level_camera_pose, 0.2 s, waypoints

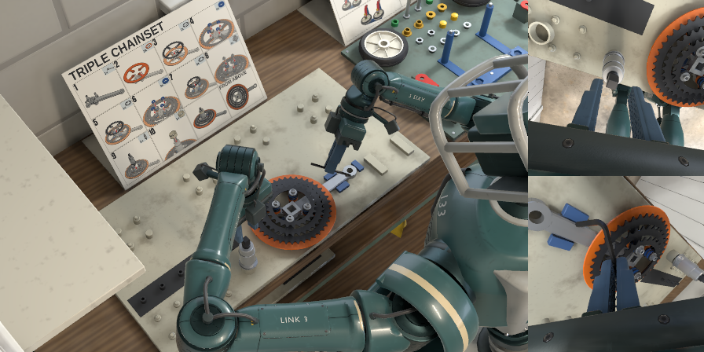R 92 1248 920, -37 82 -43, 6 -44 -89, 4. L -84 1189 730, 0 100 -1, 70 1 71, 30. Base. Camera 1347, -3 81 58, 100 4 0
R523812480463582457506456411004 L479797433500600499570501571030 B500500500

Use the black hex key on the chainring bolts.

R513809475461570440493433426000 L478798432500600500569500573030
